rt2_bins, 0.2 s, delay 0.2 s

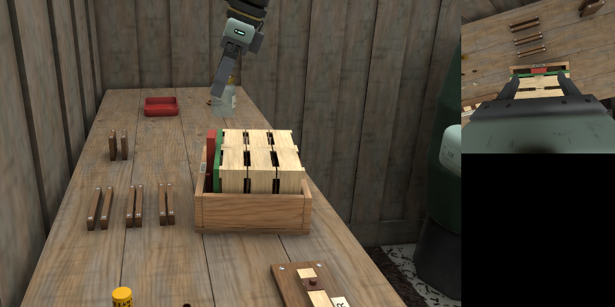R 671 12 244, 34 -6 -94, -17 -99 0, 80. Camera 779 827 437, -15 -92 -37, -99 16 1

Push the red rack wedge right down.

0 128 128 129 128 128 128 69
